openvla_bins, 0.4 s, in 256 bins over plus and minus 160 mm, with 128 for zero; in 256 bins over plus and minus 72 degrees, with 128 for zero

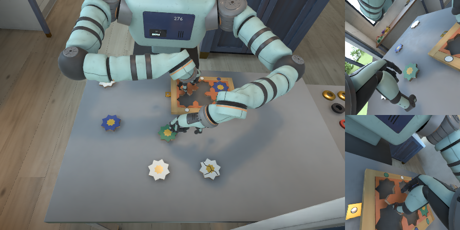R 66 -108 773, -8 55 83, 71 -56 44, 17, tips 12 19 104, 13 59 105, 5 38 53. L 39 53 655, -7 55 84, 100 8 3, 42, tips 13 -2 100, 12 -77 100, 5 -36 62. Base. Camera 1482, 7 -56 -83

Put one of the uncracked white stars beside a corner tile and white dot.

145 136 136 128 127 127 7 128 128 128 128 128 128 128 128 128 81 185 94 129 122 117 133 128 128 128 128 128 128 128 128 128 128 128 128
